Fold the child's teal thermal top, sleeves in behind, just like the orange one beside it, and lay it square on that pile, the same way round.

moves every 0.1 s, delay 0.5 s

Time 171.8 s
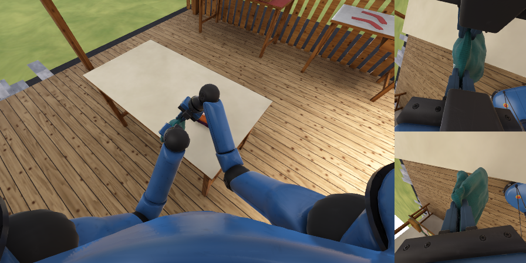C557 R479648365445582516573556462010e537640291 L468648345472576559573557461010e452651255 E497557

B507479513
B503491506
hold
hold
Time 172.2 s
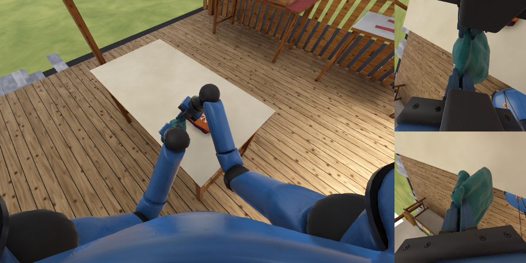C557 R479648364445582515573556462010e536640291 L468648345472576559573557461010e452651255 E497557

B500499501
B501496502
B502495502
B502494502
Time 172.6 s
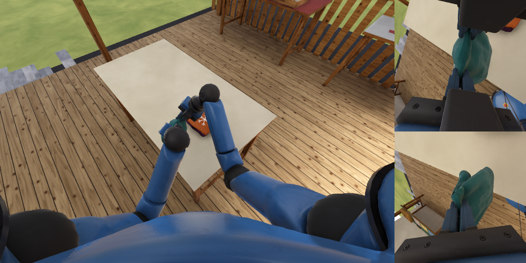C557 R478648364444582515573557461010e535640290 L468648345472576559572557461010e451651254 E497557

B502494503
B502494504
B503494505
B503493505
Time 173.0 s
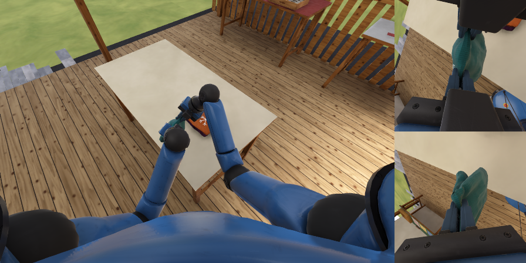C557 R479648365445582516573556462010e539640292 L469648345473576559573556461010e454651255 E497557

B503492505
B503491504
B503491505
B503491505
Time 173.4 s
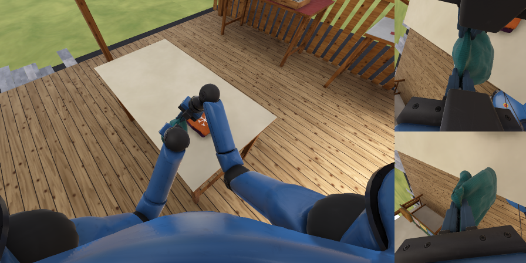C557 R479648364445582515573556462010e536640291 L468648345472576559573557461010e452651255 E497557

B503491506
B503490506
B503490506
B504490506
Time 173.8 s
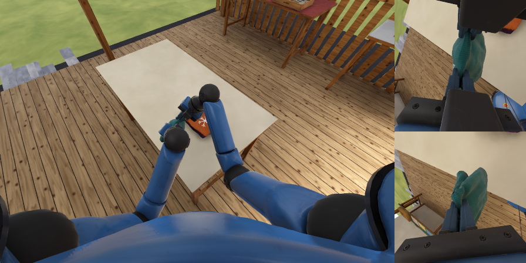C557 R479648364445582515573556462010e537640291 L469648345473576559573556461010e453651255 E497557

B504490506
B503490506
B503491506
B503491506
